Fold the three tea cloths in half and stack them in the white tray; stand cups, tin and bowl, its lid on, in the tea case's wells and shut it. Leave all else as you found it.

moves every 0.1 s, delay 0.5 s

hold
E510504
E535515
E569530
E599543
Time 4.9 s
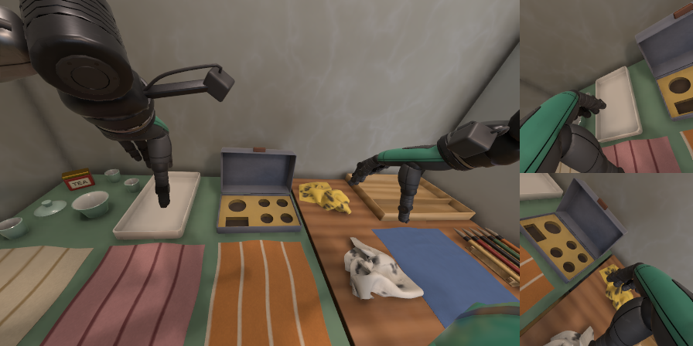C533 R568554320500600499461501592096t515488623i521606624m504606625r487607622l472604602e617501223 L464547314500600500539500408096t515512623i521394624m504394625r487393622l472396602e402518247 E477520

E612549
E603545
E574533
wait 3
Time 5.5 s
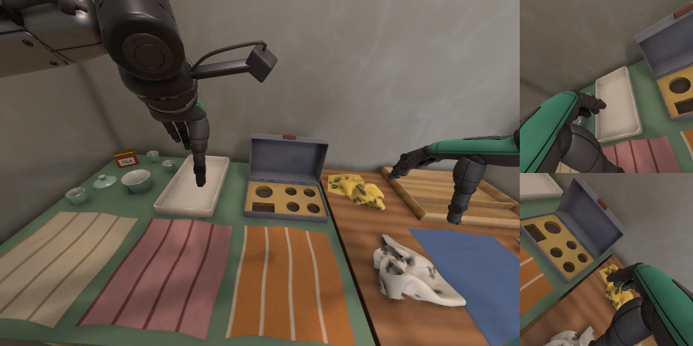C540 R590551301500600499485501599096t515488623i521606624m504606625r487607622l472604602e613498195 L488544322500600500514500401096t515512623i521394624m504394625r487393622l472396602e411516273 E492527

hold
hold
hold
hold
E511501
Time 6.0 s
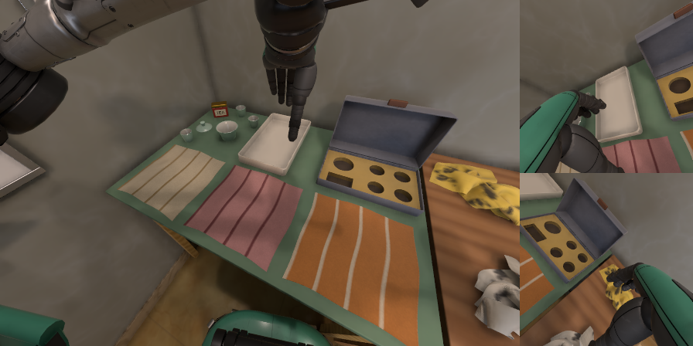C548 R609548273499600499516501599096t515488623i521606624m504606625r487607622l472604602e598495165 L517541324500600500484500401096t515512623i521394624m504394625r487393622l472396602e429513301 E510535

E537505
E573511
E606517
E627520
E631520
E616518
E584513
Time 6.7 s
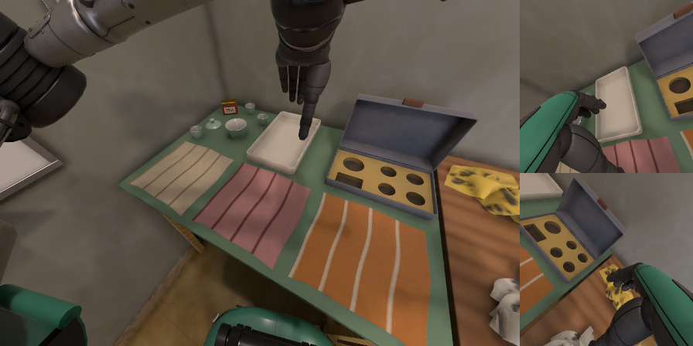C549 R613548261499600500527501596096t515488623i521606624m504606625r487607622l472604602e591495155 L528541322500600500473500404096t515512623i521394624m504394625r487393622l472396602e438513308 E516536

hold
hold
hold
hold
hold
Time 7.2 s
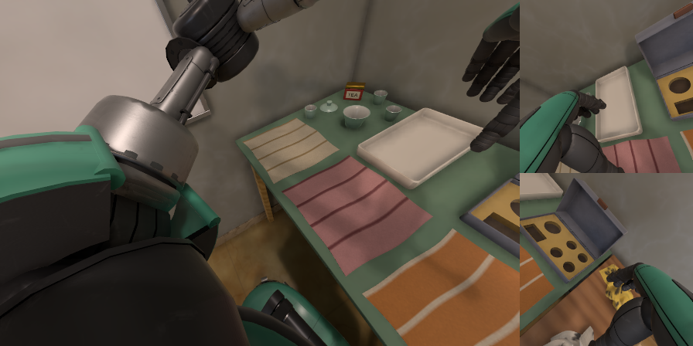C549 R613548195499600500576501565096t515488623i521606624m504606625r487607622l472604602e535496120 L576542293500600500424500435096t515512623i521394624m504394625r487393622l472396602e494513332 E551541

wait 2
E494502
E475508
E445517
E411527
E379536
E355543
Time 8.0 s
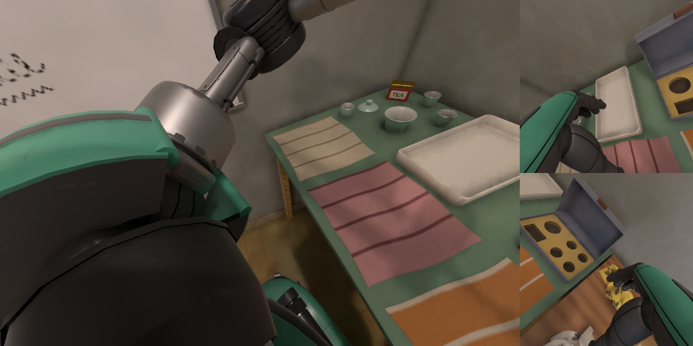C549 R610549187499600500581501559096t515488623i521606624m504606625r487607622l472604602e527496118 L581542288500600500419500441096t515512623i521394624m504394625r487393622l472396602e501513333 E555542

E339548
E334550
E340548
E356543
E382535
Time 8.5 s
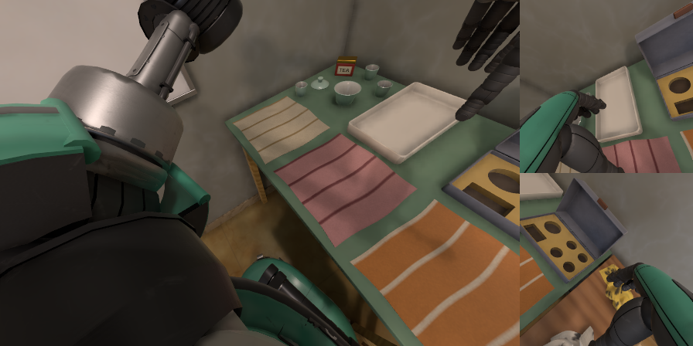C559 R618545229499600500555501584096t515488623i521606624m504606625r487607622l472604602e565492135 L556538313500600500445500417096t515512623i521394624m504394625r487393622l472396602e466510328 E534548

E415526
hold
hold
hold
hold
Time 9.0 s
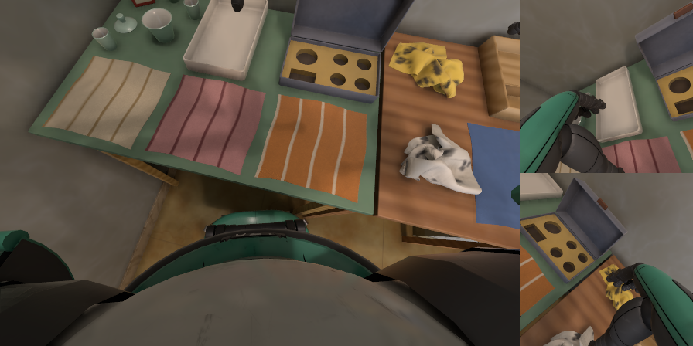C575 R585541316500600499480501598096t515488623i521606624m504606625r487607622l472604602e614488212 L482534331500600500520500402096t515512623i521394624m504394625r487393622l472396602e408506278 E488562

hold
hold
hold
E501496
E511477
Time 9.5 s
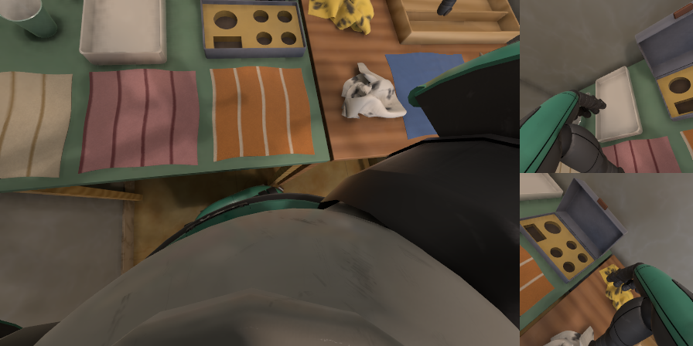C577 R565541334500600499459501591096t515488623i521606624m504606625r487607622l472604602e616488238 L461534326500600500541500409096t515512623i521394624m504394625r487393622l472396602e400505258 E475566

E526450
E538428
E539426
E528446
hold
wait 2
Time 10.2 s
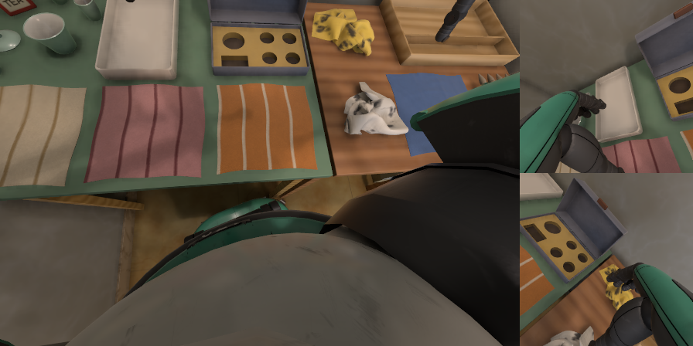C570 R572542326500600499465501594096t515488623i521606624m504606625r487607622l472604602e616489227 L467535326500600500535500406096t515512623i521394624m504394625r487393622l472396602e402507262 E479558

hold
hold
hold
R497502501500498500500t500502501i500498501m500497500r500497500l500498501 L503503497500503500500t500498501i500502501m500503500r500503500l500502501
R494505501500496500500t500508501i500492501m500492500r500492500l500494503e508509506 L506506494500506500500t500492501i500508501m500508500r500508500l500506503
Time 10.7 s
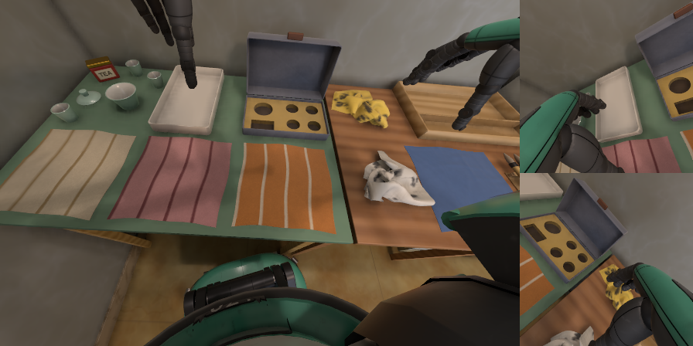C560 R581545316500600499474501597096t515488623i521606624m504606625r487607622l472604602e615492213 L477538325500600500525500403096t515512623i521394624m504394625r487393622l472396602e406509268 E485547

R491507502500494500500t500511501i500489501m500488500r500488500l500492504e511513509 L508508492500509500500t500489501i500511501m500512500r500512500l500508504
R490507502500493500500t500512500i500487500m500488500r500488500e511513510 L509508492500510500500t500488500i500513500m500512500r500512500
R489508503500492500500t500512500i500489500m500488500r500488500l501496502e509509511 L509509491500511500500t500488500i500511500m500512500r500512500l500504502
R489509502500492500500t500513500i500489500m500488500r500488500l501493503 L510510491500511500500t500487500i500512500m500512500r500512500l501507503
R488510503500492500500t500513500i500488500m500488500r500488500l501488503 L511511490500512500500t500487500i500512500m500512500r500512500l501511503
R487510503500491500500t500505500i500498500m500499500r500495500l500490502 L512512489500513500500t500495500i500502500m500501500r500506500l501511502
R486511503500491500500t501517498i500492499m500497499r500495500l500491500 L512512488500514499500t501483498i500508499m500504499r500505500l500510501
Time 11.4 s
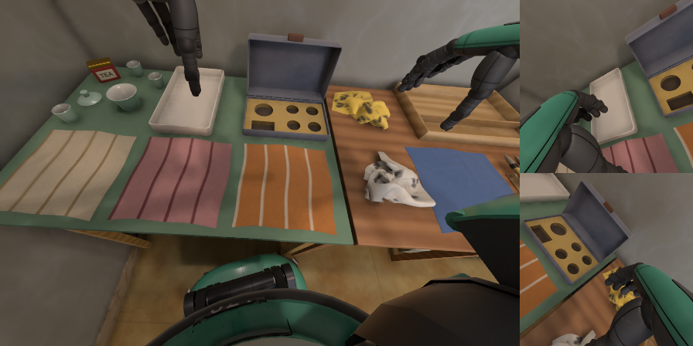C560 R578547316500600499467501595081t515499624i521594625m504595625r488595622l472597606e618495216 L479540322500600500515500401080t515501624i521406625m504405625r488405622l472403606e404511267 E485547

R486511503501490500500t500502500i500497500m500496500l500499500 L513513488500515500500t500498500i500503500m500504500l499502500
R485511504500490500500t500509499i500493499l500497500 L513513487500515500500t500491499i500507499l500502500
R484512504500489500500t501520496i500487498m500490499 L514514487500515500500t499505501i500499501l500501500
R484512504500489500500t500496500i500501500m500499500 L514515487499516500500i500499500
R484513504501489500500 L515515487500517500500
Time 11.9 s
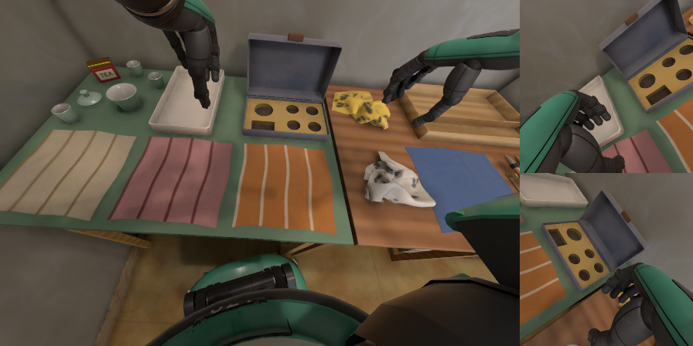C560 R571552318500600499454501589053t515515624i521582625m504584625r488581622l473584609e622498222 L485546317500600500493500400053t515485624i521419625m504416625r488419622l473417609e403515267 E485547

R484513504501489500500t499485502 L515515485500517500500e498508499
R483513504500489500500 L515515485500517499500e499507499
R483513504500488500500 L515515485500517499500
R483513504500488500500 L515516486500517500500
R482513504500488500500 L516516486500517500500
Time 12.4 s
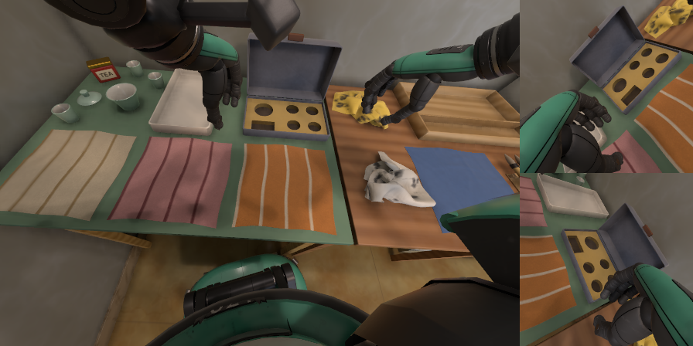C560 R564558320500600499438501578039t516522623i521575625m504577625r488579622l473581609e625502232 L492553311500600500466500406047t515484624i521422625m504422625r488421622l473419609e402520267 E485547

R482513504500488500500 L516516485499518500500
R483514504500488500500 L516516485499518500500
R483514504500488501500 L515515485500517500500
R483513504500489500500 L515515486500517499500
R483513504501489500500 L515515486500517499500
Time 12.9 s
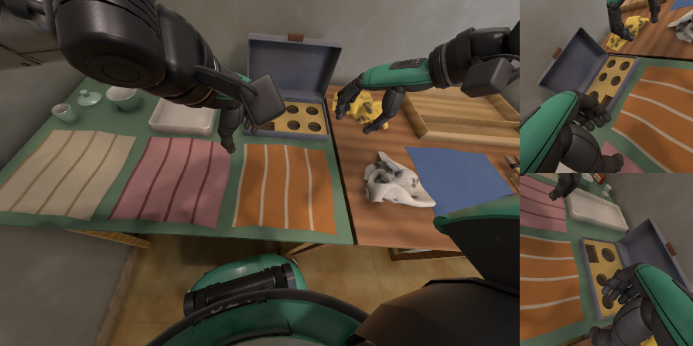C560 R555565322500600499423501564048t515516624i521578625m504578625r488579622l473581609e628507243 L500561304500600500440500420047t515484625i521422625m504422625r488421622l473419609e402525267 E485547

R483513504501489500500 L515516486500517500500
R484513504500489500500 L515515486500517500500
R484512504500489500500 L515515486500516500500e508506505
R484512504500489500500 L515514487500516500500
R485512503500489500500 L514513487500515500500
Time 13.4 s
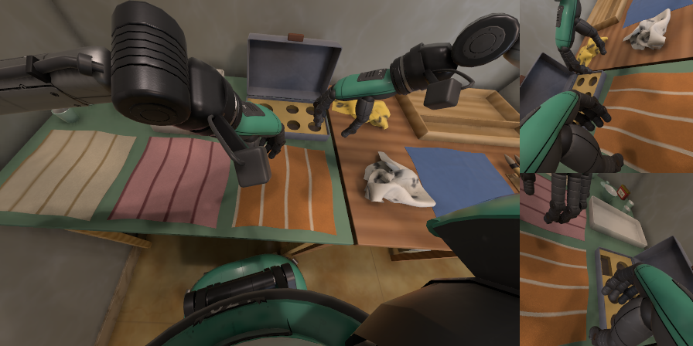C560 R546572324500600500412500547048t515515624i521578625m504578625r488579622l473581609e628517256 L508569296500600500419500441047t515484625i521422625m504422625r488421622l473419609e404530269 E485547

R486511503500490500500 L513514487499515500500
R486510503500491500500 L512513488500514499500
R486510503500491500500 L512512489500513499500
R487510503501491500500 L511511489500512500500
R488509503501492500500 L511510490500512500500
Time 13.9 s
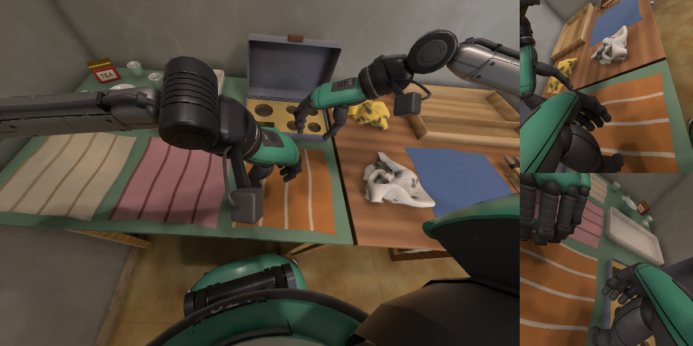C560 R538579326500600499404500529048t515515624i521578625m504578625r488579622l473581609e625528267 L515577290500600500406500466047t515484625i521422625m504422625r488421622l473419609e408534272 E485547

R489508502500493500500 L510510490500511500500
R490508502500493500500 L509509491500511500500
R491507502500493500500 L508508492500509500500
R492506502500494500500 L507507493500508500500
R495503501 L505504495500505500500
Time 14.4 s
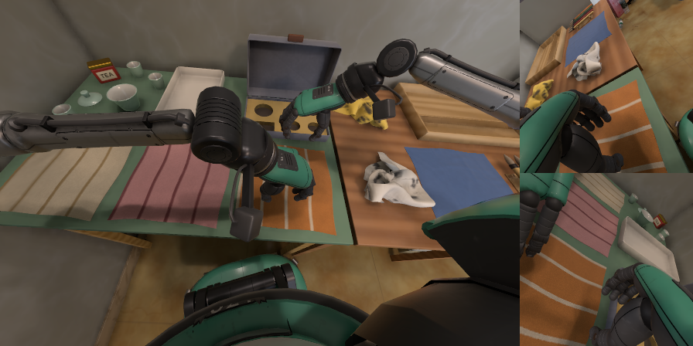C560 R532584327500600500401500514048t515515624i521578625m504578625r488579622l473581609e621537275 L521583284500600500401500489047t515484625i521422625m504422625r488421622l473419609e413539274 E485547

hold
L500500500
hold
hold
R500503500 L500503500
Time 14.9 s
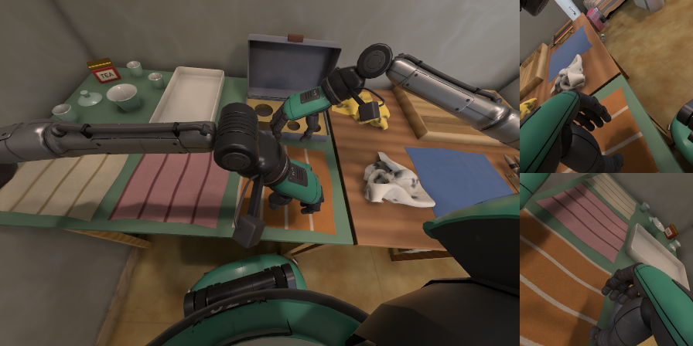C560 R528587328500600500400500504048t515515624i521578625m504578625r488579622l473581609e617543279 L525587281500600500400500504047t515484625i521422625m504422625r488421622l473419609e417541276 E485547

R500506499 L500506499
R500509499 L500509499
R500510499 L499510499
R500512500 L499512499
R500514499 L499513499e499503499
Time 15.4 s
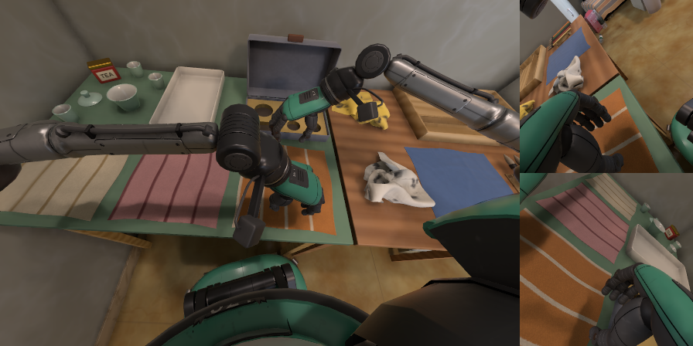C560 R528587328500600500400500504048t515515624i521578625m504578625r488579622l473581609e617543279 L525587281500600500400500504047t515484625i521422625m504422625r488421622l473419609e417541276 E485547

R500514499 L500513498
R500513499 L500513499
R500512499 L500512499
R500511499 L499512499
R500510500 L499510499
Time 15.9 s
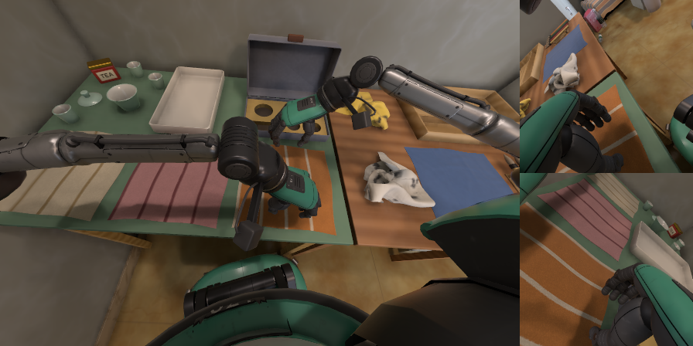C560 R528593328500600500400500504048t515515624i521578625m504578625r488579622l473581609e617544279 L525593280500600500400500504047t515484625i521422625m504422625r488421622l473419609e417544275 E485547

R500508500 L500508499
R499505499 L500504499
hold
Lm500499500
hold
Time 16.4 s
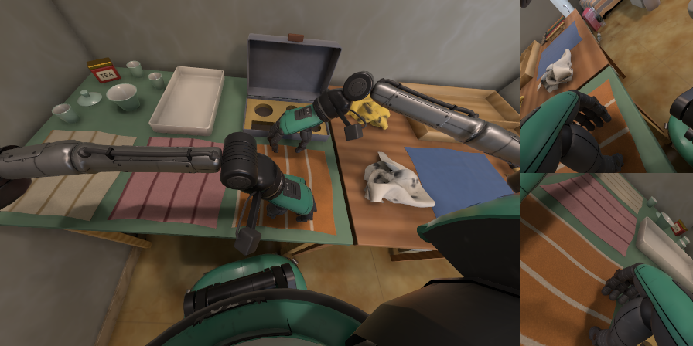C560 R528599327500600500400500504048t515515624i521578625m504578625r488579622l473581609e617546278 L524599280500600500400500504047t515484625i521422625m504422625r488421622l473419609e417546274 E485547

Li500499501
R500500500
R500502500 Lt501500500
R500503500 L500502500
R500504500 Li501498500
R501503500
R501503500
hold
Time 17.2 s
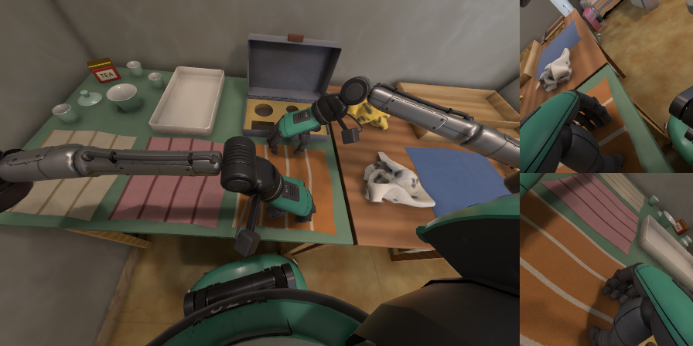C560 R527601327500600500400500504048t515515624i521578625m504578625r488579622l473581609e617546278 L524600280500600500400500504048t515485625i521423626m504422625r488421622l473419609e417547274 E485547

Rm500501501 Li500497500
hold
Rt500503501i500498501m500498501r500497500l500498500 Lt500497500i500502500m500502500r500503500l500502500
Rt500505500i500495500m500496500r500495500l500496500 Lt500495500i500504500m500505500r500505500l500504500
Rm500495500r500495500l500496500 Li500505500r500505500
Rt500506500i500494500m500495500r500495500l500495500 Lt500495500m500505500r500505500l500504500
Ri500495500m500495500r500495500l500495500 L499502500t500495500i500505500m500505500r500505500l500504500
Rt500501500i500495500m500500499r500495500l500495500 Lt500495500i500505500r500505500l500504500
Ri500494500m500501500r500495500l500495500 Lt500494500i500506500m500505500r500505500l500504500
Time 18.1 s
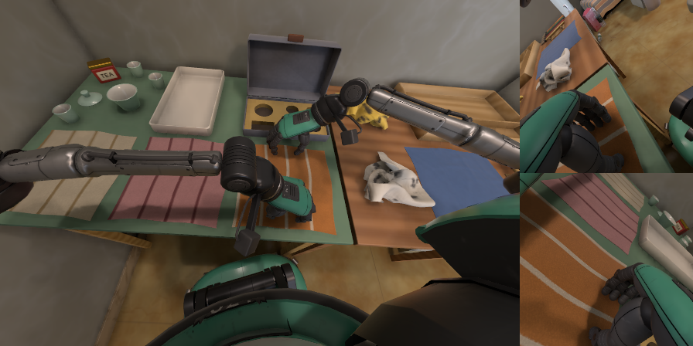C560 R527601328500600500400500504047t515515625i521577626m504577625r488578622l473580609e617546278 L525600280500600500400500504047t515484625i521423625m504422625r488422622l473420609e417547274 E485547

Ri500494500r500495500l500495500 Lt500494499i500501499m500505500r500505500l500504500
Ri500494500r500495500l500495500 Lt500494499r500505500l500505500
Rt500509499i500494499m500498500r500499500l500499500 Lt500494499m500505500r500505500l500505500
Rt501524495i500487496m500493498 Lt500495500i501500500m500505500r500505500l500505500
Rt503537488i499479493m500489497r500501500l500501500 Li500499500r500505500l500506500
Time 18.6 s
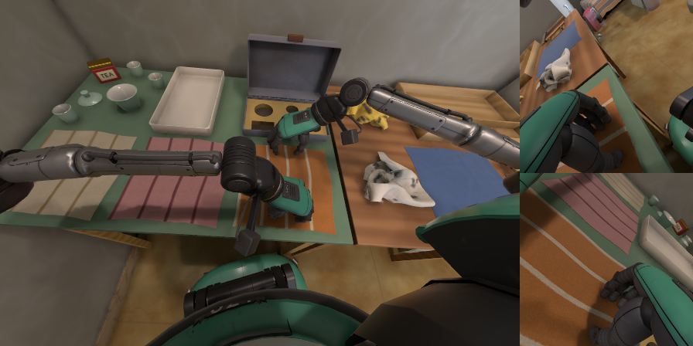C560 R527601328500600500400500504042t515516625i521572626m504575625r488570622l473572609e617546278 L525600280501600500400501504037t515479625i521424626m504430625r488430622l472426609e417547274 E485547

Rt504536486i499477492m500488497r500499500l500498500 Lt500495500m500505500r500505500l500506500
Rt503523490i499483494m500490498r500496500l500495500 Lt500494500m500501500r500505500l500506500
Rt502515494i500485495m500493499r500495500l500494500 Lr500505500l500506500
Rt502514494i500482494m500494499r500494500l500494500 Lt500495500r500505500l500506500
Rt502515493i499481493m500495500r500494500l500495500 Lt501494500m500499500r500506500l500506500
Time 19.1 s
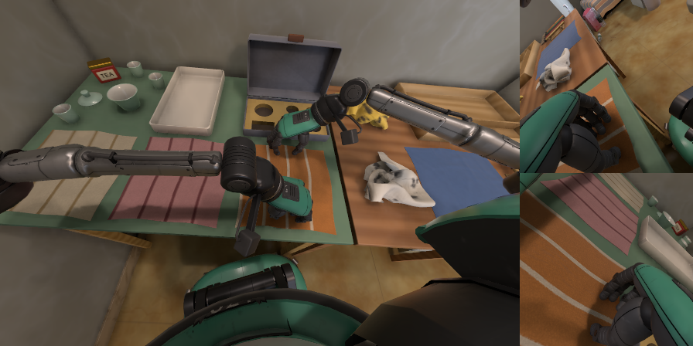C560 R527601327499600500400499504023t516530622i521565625m504572624r488566622l472568609e617547278 L525600280500600500400500504029t515474624i521423625m504436626r488438622l472433610e417547274 E485547

Rt502514493i498482494m500495500r500494500l500495500 Lt501493499r500507499l500506500
Rt503515492i498482493m500495499r500495500l500495500 Lt500494499r500507499l501506500
Rt501485508i501504502m500504504r500498500l500498500 Lt502484494i500507499m500505498r500489499l500489500
Rt501489507i500499501m500501503r500494500l500494500 Lt503473488i500515498m500509497l501486499
Rt502491506i501498501m500500503l500494500 Lt505465481i500521496m500512495
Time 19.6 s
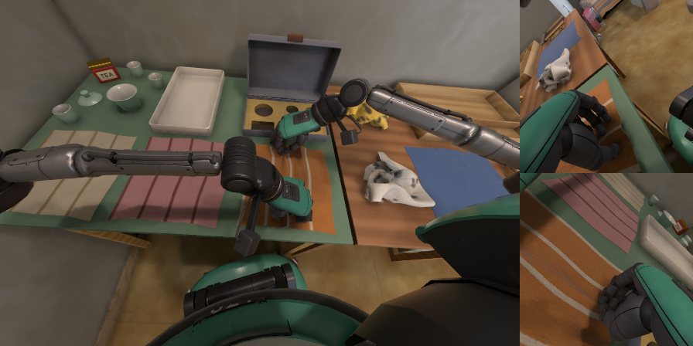C560 R528602327500600500400500504000t517550617i522554623m504559621r488560622l472562609e617547278 L525600280500600500400500504025t514470625i521422625m504437626r487444622l472443610e417547274 E485547

Rt501499502m500497501r500494500 Lt504476486
R500500500t501503501i500496500m500496501r500495499l501496500 L500499500500500500500t502485492i500513497m501509497r501505498l500501500
Rt500504500i500496499m500495500 Lr501505498
Rt501505500i500495499m500494500
Rt500506499m500494499 L500500500t501486492i499515496m500509497r500502500l500502500
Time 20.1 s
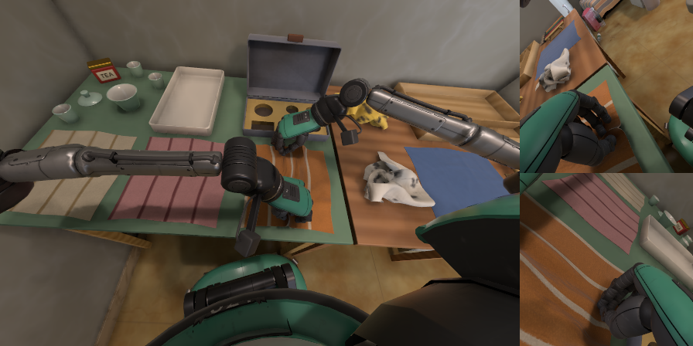C560 R527601327500600500400500504000t514541623i521553625m504557625r487553622l472555610e617546278 L525600280500600500400500504000t517448618i521430624m504441624r487437622l472436609e417547274 E485547

Rt500507499m500494499 Lt501485491
Rt502515495i499492497m500496498 Li499515495l500502500
Rt504529487i498484493m501493496 Lt501484490i500516495m501510496r500501500l500502500
Rt506541477i497477489m501490494 Lr500502500
hold
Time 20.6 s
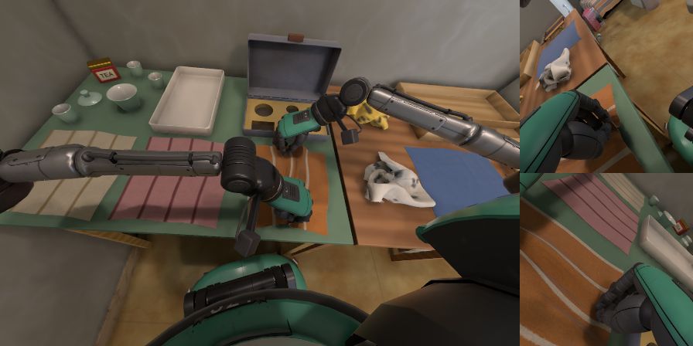C560 R527601327500600500400500504000t515541625i521551626m504552626r487547621l472549610e617546278 L525600280500600500400500504000t518442616i521432625m504443624r488440620l473436609e417547274 E485547

Lt501484490i499517495l500501500
Rt508535480i497478489 Lr500502500
hold
Li499517494m501510495
Lr500502500
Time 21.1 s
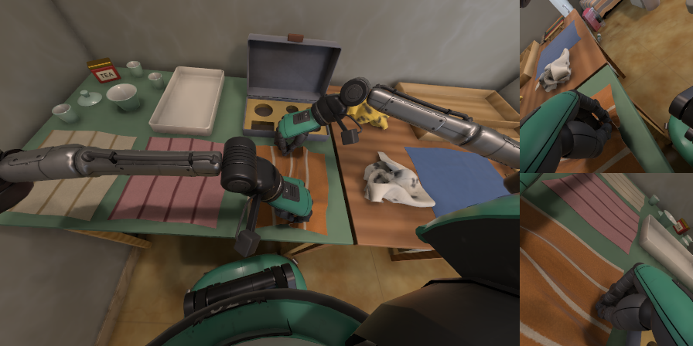C560 R527601327500600500400500504000t513547624i521550625m503549625r487547621l473549610e617546278 L525600280500600500400500504000t519442617i521432625m504444625r488442620l473439609e417547274 E485547

hold
hold
Lr500498501
Lt501484489
hold
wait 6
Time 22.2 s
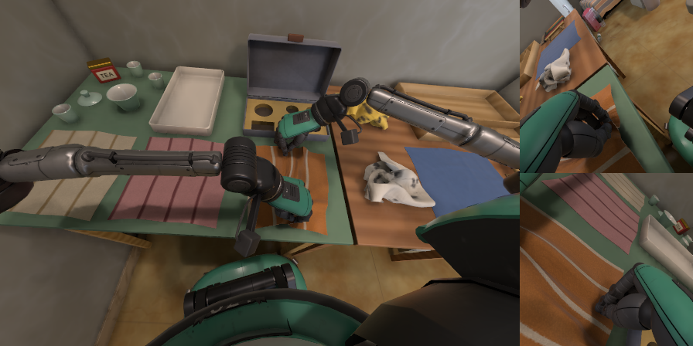C560 R527601327500600500400500504000t512550623i521548625m502549625r487547621l473549610e617546278 L525600280500600500400500504000t518441617i521432625m504444625r488444621l472439609e417547274 E485547

R501499500
R501498500500500501500t506522488i498489495m502496497r499506502l498505501
R501496500t503493500i500509501m501514501r498521502l497517502
R501496500t503469502i502528501m500527501r499530501l499530501
R502495500500500501500t504467503i501530500m501525501r501528499
R502495500t502468501i500524499m502520500r502516499
R503494500i499511499m502511500r501508499l502508498
R502494500500500501500m501506499l502505498
R502494500t500497500
R502494500
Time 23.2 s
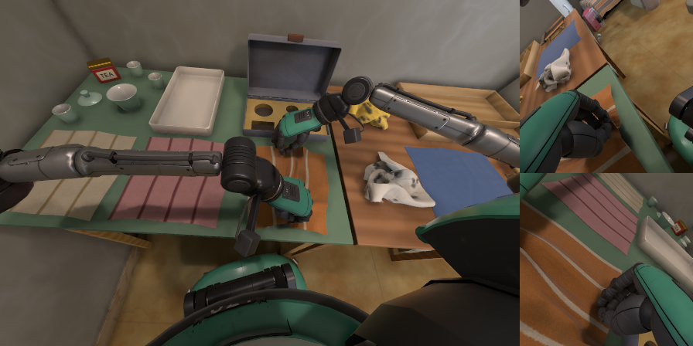C560 R528599327498600500400498504036t515523625i522575626m503574626r487577622l471578611e618545278 L525600280500600500400500504000t518441617i521432625m504445625r488444621l472439609e417547274 E485547

R502495500l500501500
R502495500500500501500
R502496500
R502497500
hold
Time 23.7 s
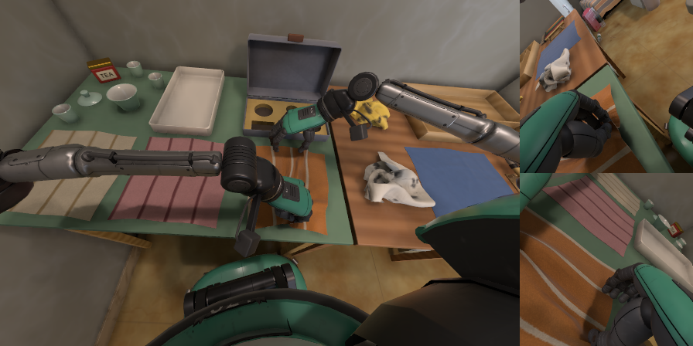C560 R529597327497600500400497504055t515512624i521581626m504582625r487582622l473584609e619544277 L525600280500600500400500504000t518441617i521432625m504445625r488444621l472439609e417547274 E485547

R500499500
hold
hold
R499502499
R500505499500500501500
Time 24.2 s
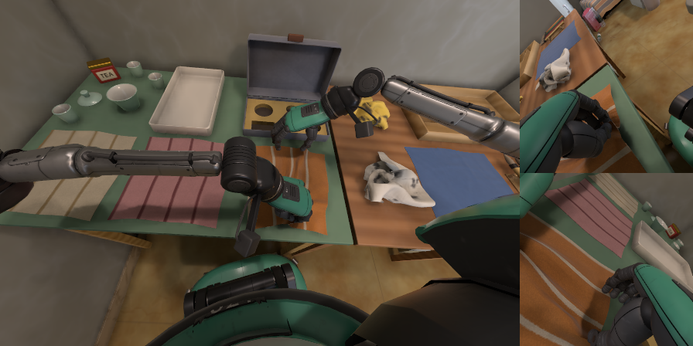C560 R530595327497600500400497504055t515512624i521581626m504582625r487582622l473584609e619543276 L525600280500600500400500504000t518441617i521432625m504445625r488444621l472439609e417547274 E485547

R500508498
R500510498
R500511498500500501500
R500510499
R500509499
R500507499
R500505499
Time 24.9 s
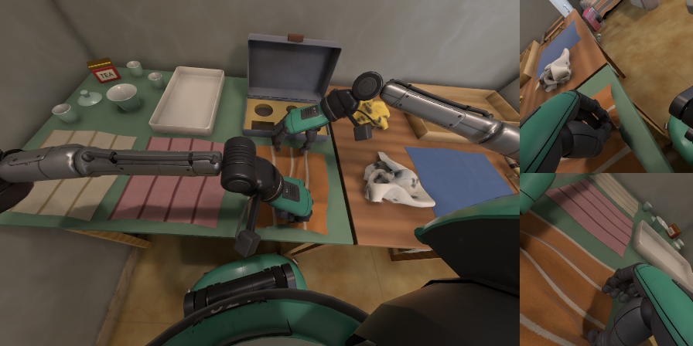C560 R530598327496600500400496504055t515512624i521581626m504582625r487582622l473584609e619543276 L525600280500600500400500504000t518441617i520432625m504445625r488444621l472439609e417547274 E485547

hold
hold
hold
R500504500500500499500
R500505500500500498500
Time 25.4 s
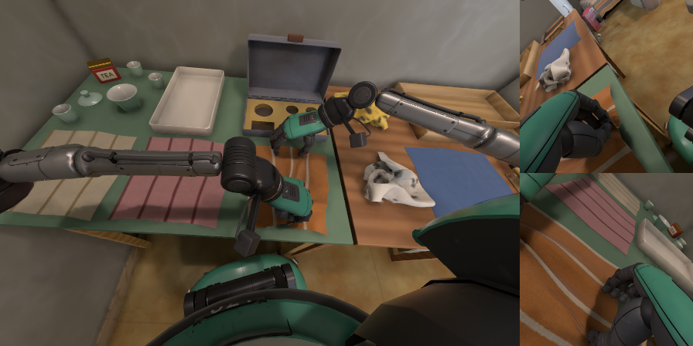C560 R530601327495600500400495504055t515512624i521581626m504582625r487582622l473584609e619544275 L525600280500600500400500504000t518441617i520432625m504445625r488444621l472439609e417547275 E485547

hold
hold
R500504500499500500500
Rt500503501i500498500m500498501r500498500l500498500
Rt500508500i500492500m500493500r500492500l500492500
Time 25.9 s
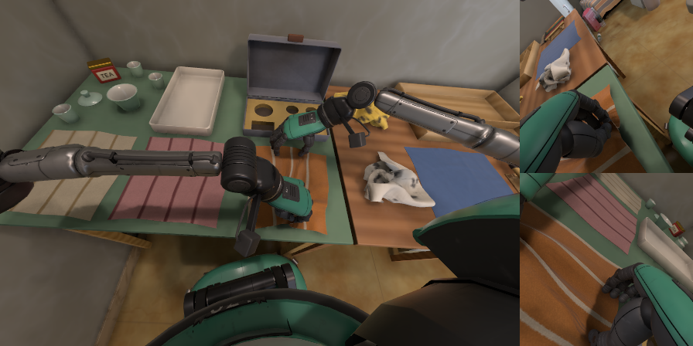C560 R530601327498600501400498504055t515512624i521581626m504582625r487582622l473584609e619544276 L525600280500600500400500504000t518441617i520432625m504445625r488444621l472439609e417547274 E485547

R500504499500500500500m500492500l500493500
Rt501515498i499494499m500497499r500496500l500496500
Rt503531493i499488497m500494498r500498500l500497500
R500504500t504543487i499480495m500491498r500498500
Rt504540487i500482496m500490498r500496500l500496500
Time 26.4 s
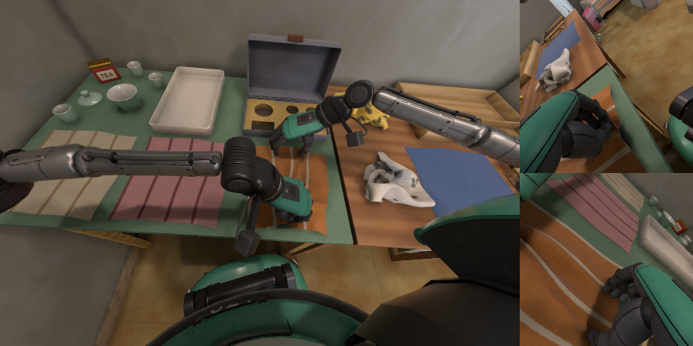C560 R530601327499600500400499504053t515512625i521579626m504581625r487580622l473582609e619545277 L525600280500600500400500504000t518441617i520432625m504445625r488444621l472439609e417547275 E485547

Rt503522491i500484496m500489498r500493500l500493500
Rt501506499i500491498m500490499r500491500l500492500
Rt500499502i500494499m500494500r500492500l500492500
Rt499493504i500496500m500499501r500493500l500494500
Rt498490505i500497500m500500501l500495500
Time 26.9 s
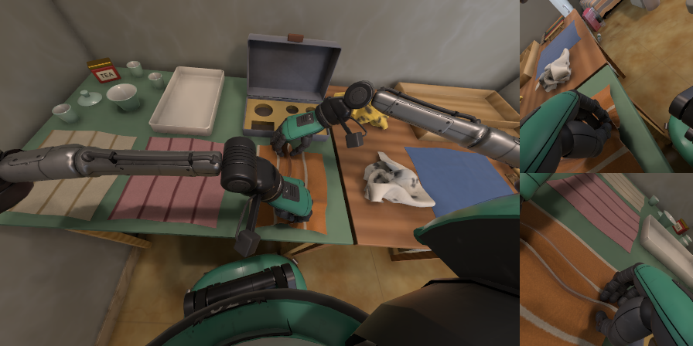C560 R529602326499600500400499504003t517548616i520561622m504571623r487573622l473575609e619545276 L525600280500600500400500504000t518441616i520432625m504445625r488444621l472439609e417547274 E485547

Rt498489505i500499501r500497500
Rt499492503m500500501r500498500l500498500
Rt500499501i500498500m500499501r500498500l500498500
R501502500t502513495i500491497m500495499
Rt503526487i499484494m500492497r500498500l500498500
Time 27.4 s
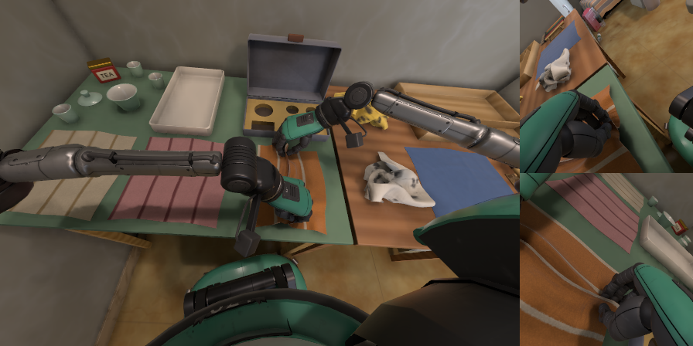C560 R529601326499600500400499504004t517544620i521561624m504563623r487562622l472564609e619545276 L525600280500600500400500504000t518441616i520432625m504445625r488444621l472439609e417547274 E485547

R501501500t504527486i499483494m500491497
hold
Ri499484494m501494499r500498500l500498500
Rt503524487i499482493m501494498r500498500l500498500
Rm500493498r500497500l500497500
